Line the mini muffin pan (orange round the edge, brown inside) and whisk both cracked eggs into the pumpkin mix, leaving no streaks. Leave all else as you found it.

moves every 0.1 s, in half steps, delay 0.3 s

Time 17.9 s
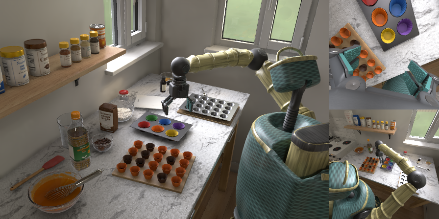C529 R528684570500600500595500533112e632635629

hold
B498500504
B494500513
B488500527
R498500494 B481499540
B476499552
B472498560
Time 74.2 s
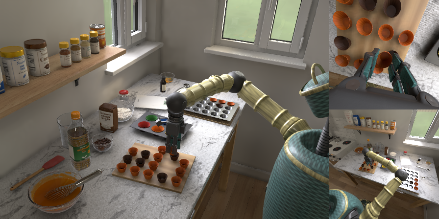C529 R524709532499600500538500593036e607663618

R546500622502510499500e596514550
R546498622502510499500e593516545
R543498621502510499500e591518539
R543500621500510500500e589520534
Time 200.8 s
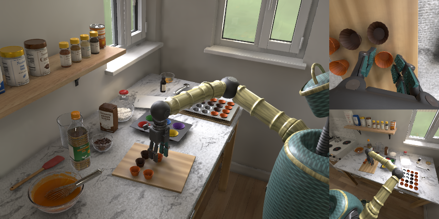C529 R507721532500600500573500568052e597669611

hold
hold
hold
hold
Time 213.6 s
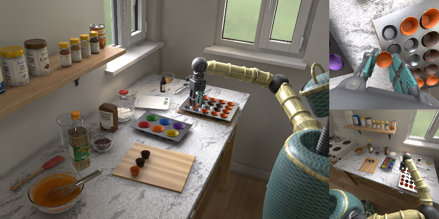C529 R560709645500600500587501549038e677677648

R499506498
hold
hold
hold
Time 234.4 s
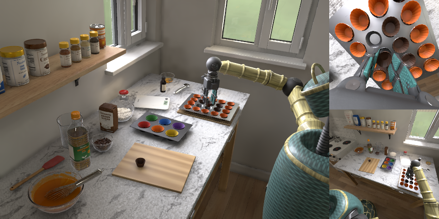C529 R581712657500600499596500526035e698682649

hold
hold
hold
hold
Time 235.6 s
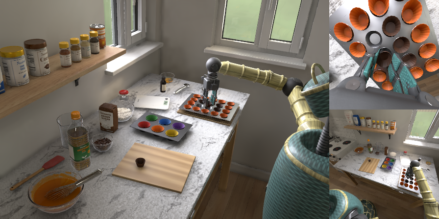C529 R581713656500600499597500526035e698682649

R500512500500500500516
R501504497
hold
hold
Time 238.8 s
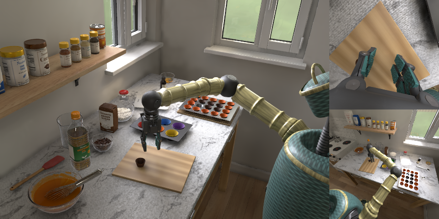C529 R496712535501600500597499525052e592665605

R493512494
R499506503
hold
hold
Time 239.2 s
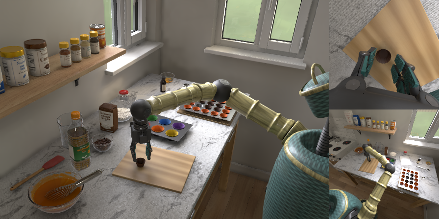C529 R487715522501600501597499525052e582666593

hold
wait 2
R503500501
hold
hold
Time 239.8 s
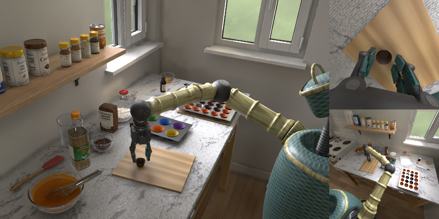C529 R486716522500600500597500525052e583666594

hold
R499514498
R499526498499498498500
R497524499
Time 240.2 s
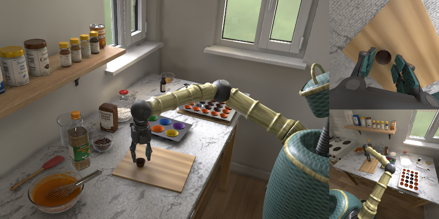C529 R487716522500600500597500525052e583666594

R500514500
hold
hold
R499500498500500500485
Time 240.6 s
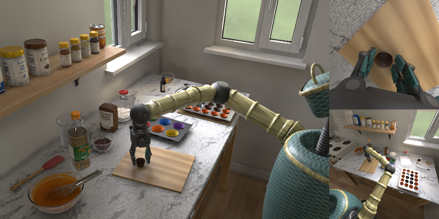C529 R486721522501600500597499526052e582668594

R499500498
hold
hold
hold
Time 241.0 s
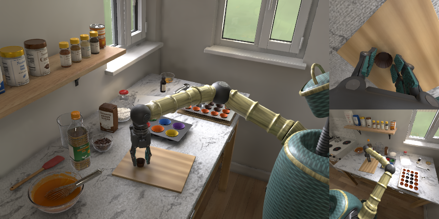C529 R487721522501600500597499526042e582669594

hold
hold
R500472500
R505446507
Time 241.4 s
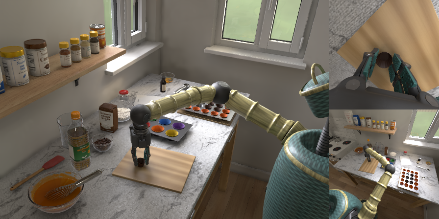C529 R487721522501600500597499526038e582669594

R521438534
R540450568
R556472595
R565490609e579508588
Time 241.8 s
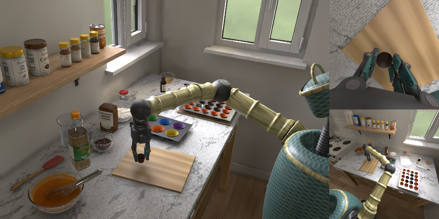C529 R487714523501600500597499526038e583666594

R569498614500500500500
R570500616
R570500616
R569500614
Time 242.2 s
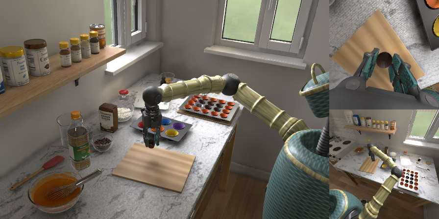C529 R498708541500600500597500526038e597663609

R569500614e592516563
R569500614e593520558
R569500614e594518551
R569500614e593514545
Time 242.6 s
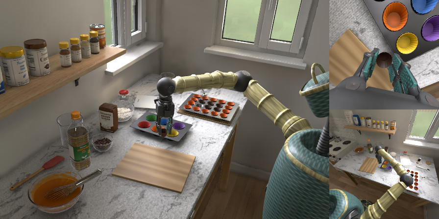C529 R514708570500600500597500526038e617665626

R569500614e594516540
R567498615e591516535
R567500615e589516529
R569500614e589514525
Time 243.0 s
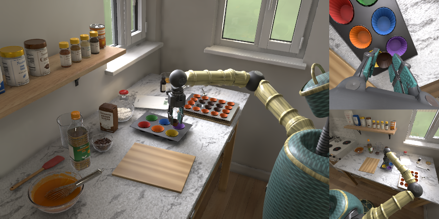C529 R529709595500600499597500526038e637669638

R568500612e588516521
R568498612e579516516
R566498613e575516513
R568498612e574514510
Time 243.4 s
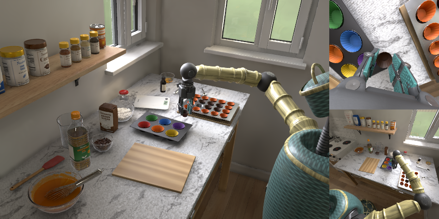C529 R544709620500600499597500526038e658673645

R568500612e570514507
R564502608e561514504
R550512585e543512503
R533520556e529514503
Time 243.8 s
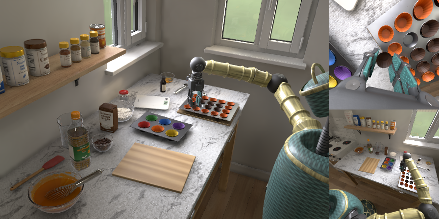C529 R559709646500600499597500526038e675677648

R516518526
R502512506
R498506496
R498502496
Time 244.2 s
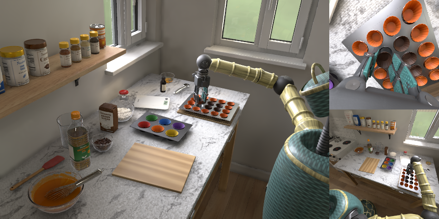C529 R569712662500600499597500526038e685680649

hold
hold
hold
hold
hold
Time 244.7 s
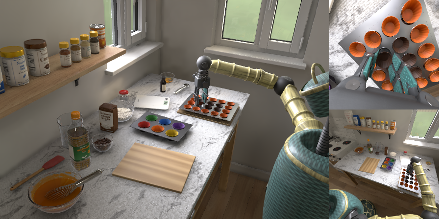C529 R569713663501600500597500526038e686681649

R498498496
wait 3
R499516498
R499530498
R500528500
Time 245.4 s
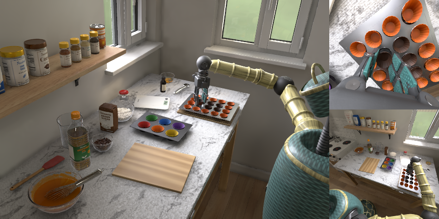C529 R569713662501600500597500526038e685680649

R502514499500500500514
hold
R499500498
hold
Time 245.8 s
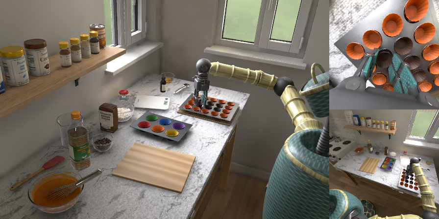C529 R569717662501600500597500526038e686682649

hold
hold
hold
hold
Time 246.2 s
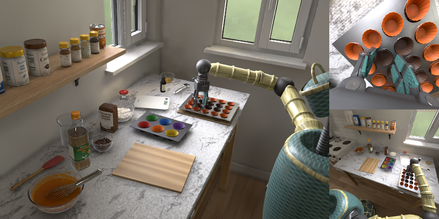C529 R569719662501600500597500526052e686682649

R493476503500500500497
R482456508500500500476
R452466521
R429492533500500500488
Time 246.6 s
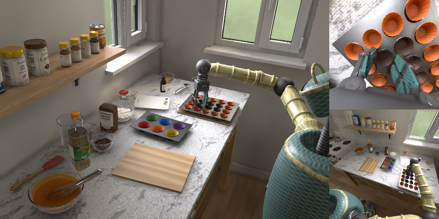C529 R569718662501600499597499526052e686682649

R444518526
R474530511
R494526502
R498518501e505516502
